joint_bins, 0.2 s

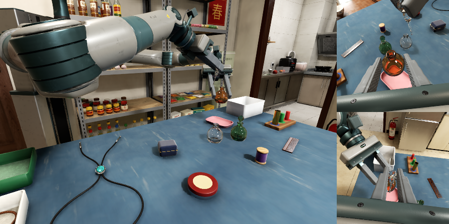R joints 86 43 -72 114 58 -58 -139, 721 -82 247, 69 51 -52, 59 -81 -1, 19. L joints 82 23 -77 73 114 -54 136, 751 -55 132, 10 -79 -60, -99 -12 0, 53. Torso joints 593. Camera 615 -776 299, -11 94 -33, 99 12 0

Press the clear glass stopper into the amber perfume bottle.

113 125 134 127 98 145 137 19 128 128 128 128 128 128 128 79 128
